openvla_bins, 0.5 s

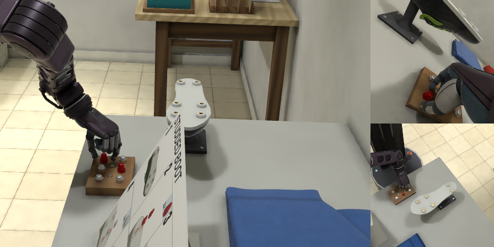R -182 70 1386, -5 90 42, 99 11 -13, 17, tips 13 18 105, 13 60 105, 6 36 63, -8 33 56, -17 33 50. Base. Camera 1499, 4 -90 -43

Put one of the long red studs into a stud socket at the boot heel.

128 131 128 127 130 128 31 128 133 128 128 124 128 128 128 128 128 128 128 128 128 128 128 128 128
